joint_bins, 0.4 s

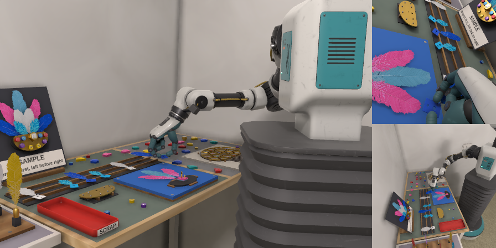R joints -17 58 122 52 -56 6, 379 -354 52, -7 1 -100, 93 36 -6, 7, tips 17 31 107, 18 61 109, 7 44 65, -10 42 58, -22 41 53. Torso joints 356. Base. Camera 281 866 391, 2 -98 -18, -100 -3 4

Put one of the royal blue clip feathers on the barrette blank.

137 102 153 146 81 79 0 128 128 128 128 128 128 128 128 129 128 128 129 129 128 129 128 128 128 128
